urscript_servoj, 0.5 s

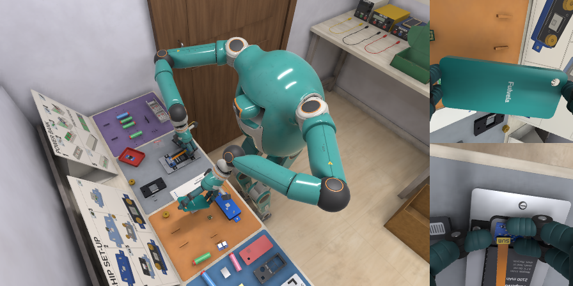R joints 87 51 -78 112 86 -79 -25, 400 -92 14, -5 6 -100, -24 97 7, 16, tips 0 -17 129, 12 12 129, -12 19 131. L joints 86 77 -73 127 -125 69 83, 516 217 129, 61 -4 -79, 79 8 61, 120, tips 0 70 145, 12 -66 147, -12 -68 147. Torso joints 466. Base. Camera 691 628 1008, -33 -54 -78, -85 53 0
servoj([1.5146, 0.8901, -1.3589, 1.9484, 1.5024, -1.3706, -0.4423]) # right
rq_move(224) # right
set_thumb([0.000, -0.017, 0.129]) # right
set_index([0.012, 0.012, 0.129]) # right
set_middle([-0.012, 0.019, 0.131]) # right
servoj([1.5042, 1.3469, -1.2655, 2.2238, -2.1880, 1.2045, 1.4557]) # left
rq_move(13) # left
set_thumb([0.000, 0.070, 0.145]) # left
set_index([0.012, -0.066, 0.147]) # left
set_middle([-0.012, -0.068, 0.147]) # left
set_torso([0.466])
set_base([0.000, 0.000, 0.0000])

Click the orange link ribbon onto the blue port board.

servoj([1.5222, 0.8907, -1.3532, 1.9452, 1.5125, -1.3775, -0.4367]) # right
rq_move(210) # right
set_thumb([0.000, -0.020, 0.130]) # right
set_index([0.012, 0.021, 0.132]) # right
set_middle([-0.012, 0.020, 0.131]) # right
servoj([1.5035, 1.3483, -1.2653, 2.2237, -2.1877, 1.2030, 1.4549]) # left
rq_move(44) # left
set_thumb([0.000, 0.058, 0.148]) # left
set_index([0.012, -0.056, 0.149]) # left
set_middle([-0.012, -0.059, 0.149]) # left
set_base([0.000, 0.000, 0.0001])
